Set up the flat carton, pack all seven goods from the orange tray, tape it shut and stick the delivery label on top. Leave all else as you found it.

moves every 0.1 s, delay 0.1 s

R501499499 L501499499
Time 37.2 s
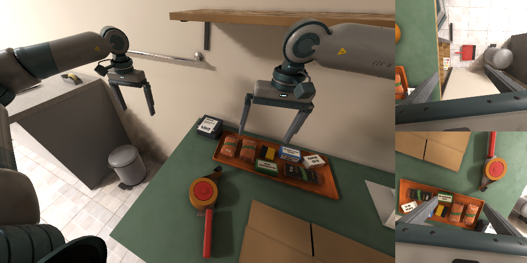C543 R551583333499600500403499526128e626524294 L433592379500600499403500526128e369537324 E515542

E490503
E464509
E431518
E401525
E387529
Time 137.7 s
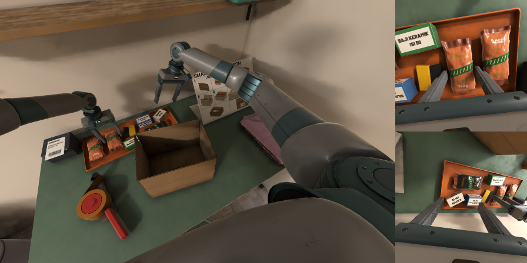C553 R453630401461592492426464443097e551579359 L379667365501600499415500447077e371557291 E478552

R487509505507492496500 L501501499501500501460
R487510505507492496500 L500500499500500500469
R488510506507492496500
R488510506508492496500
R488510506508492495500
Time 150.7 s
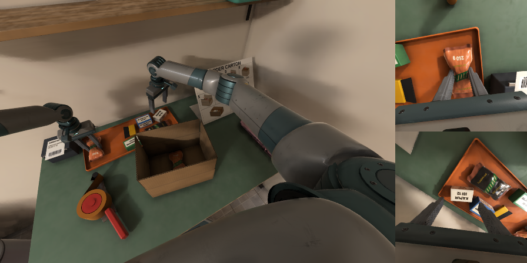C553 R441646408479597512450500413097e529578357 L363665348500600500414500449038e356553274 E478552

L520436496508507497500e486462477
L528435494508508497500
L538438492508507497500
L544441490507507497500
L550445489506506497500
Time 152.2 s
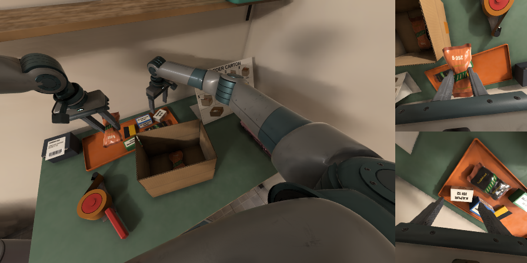C553 R441646408479597512450500413097e529578357 L417611337507598517406512469038e357516267 E478552

L571488486496501502500e544482541
L571493485495501502500e549485543
L571496486494500502500e554488544
L572501486494500502500e557493544
L571505486493500502500e561498544
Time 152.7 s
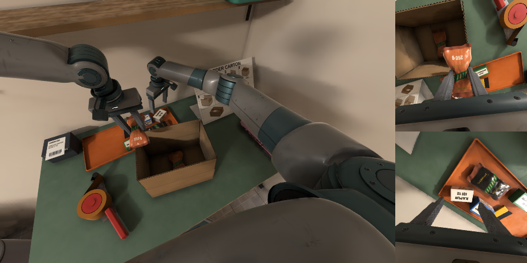C553 R441646408479597512450500413097e528578357 L445607332504599511405508470038e375508283 E478552

L571510487492500503500e564504544
L566513488492499503500e563508540
L548511490494499502500
L527506493
hold
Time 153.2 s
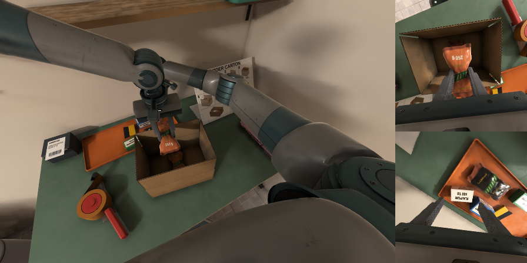C553 R441646408479597512450500413097e528578357 L471611328500600501405500469038e399508299 E478552

hold
hold
L500498499
hold
hold
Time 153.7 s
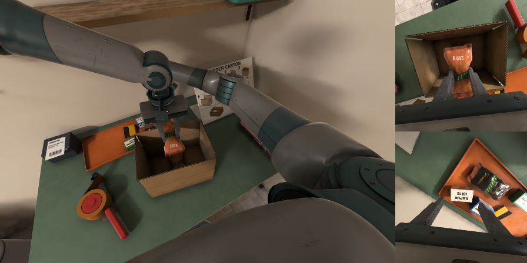C553 R441646408479597512450500413097e528578357 L474612327500600500405500468038e402508301 E478552

hold
hold
hold
hold
hold
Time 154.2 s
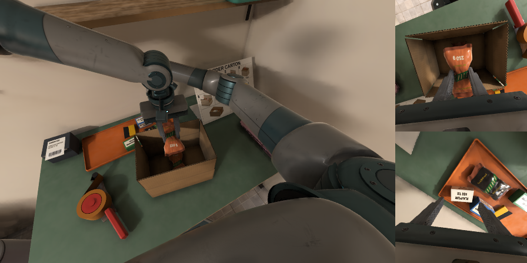C553 R441646408479597512450500413097e528578357 L474612327500600500405500468038e402508301 E478552

hold
hold
hold
hold
hold
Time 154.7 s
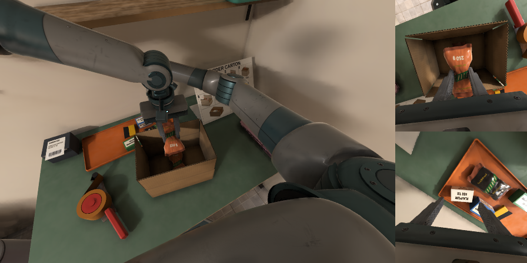C553 R441646408479597512450500413097e528578357 L474612327500600500405500468038e402508301 E478552

hold
hold
hold
hold
hold
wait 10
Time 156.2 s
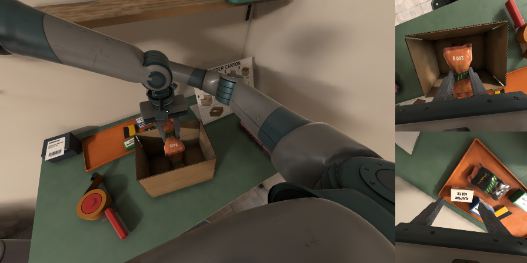C553 R441646408479597512450500413097e528578357 L474612327500600500405500468038e401508301 E478552

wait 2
R496519502500496500500 L500521499
R493539505500492500500 L500543499
R493554505500492500500 L500562499e508540519
R496554504 L500568499e509544519
R499542500 L500569499e509546518
